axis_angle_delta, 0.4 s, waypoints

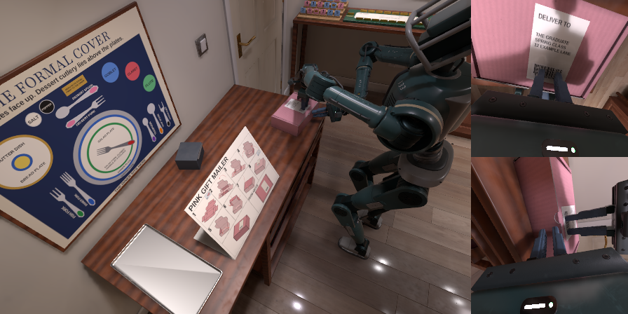R 446 -23 57, 88 25 -40, 41 1 91, 13. L 507 -21 85, 3 0 -100, 0 -100 0, 20. Base. Camera 77 1002 978, 45 -47 -76, -80 -59 -11

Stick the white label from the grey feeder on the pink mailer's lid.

right position: -0.9 -4.1 1.3; rotation: -0.20 0.92 -0.32 5.5; gripper: 5.0
left position: -0.3 1.8 2.9; rotation: -0.03 1.00 0.04 1.5; gripper: 5.0
base: 0.0 0.0 0.0
